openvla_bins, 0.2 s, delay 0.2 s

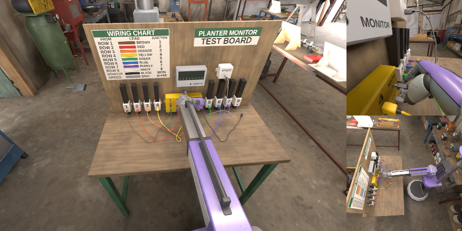R 181 -89 1146, 7 11 99, 99 -8 -6, 0, tips 12 37 122, 16 61 122, 7 32 69, -8 29 63, -17 31 56. Base. Camera 1692, 0 -74 -67

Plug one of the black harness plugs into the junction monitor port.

128 128 128 128 128 128 0 128 127 129 128 127 127 128 128 128 128 128 128 128 128 128 128 128 128
